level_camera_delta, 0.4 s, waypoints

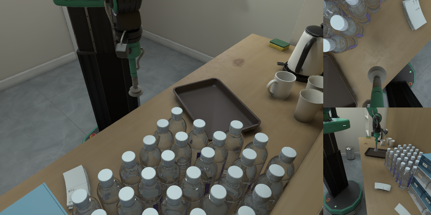R -86 430 561, 0 100 1, -100 0 -2, 40. Camera 652, -1 66 75, 100 2 0

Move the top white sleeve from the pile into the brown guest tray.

R402558405499500500500
